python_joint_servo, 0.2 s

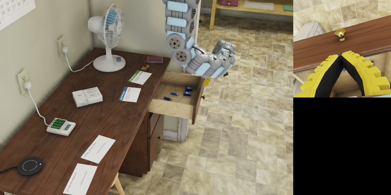R joints 97 0 30 25 76 -31 -86, -7 -343 142, 28 0 -96, 0 100 0, 0. Torso joints 387. Base. Camera -142 1401 1262, 23 -78 -58, -96 -28 0
arm.servo_j([1.697, -0.004, 0.522, 0.441, 1.330, -0.546, -1.506])
arm.gripper.move(0.000)
torso.move(0.387)
base.move(0.000, 0.000, 0.000)

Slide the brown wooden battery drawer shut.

arm.servo_j([1.669, -0.006, 0.504, 0.407, 1.308, -0.531, -1.614])
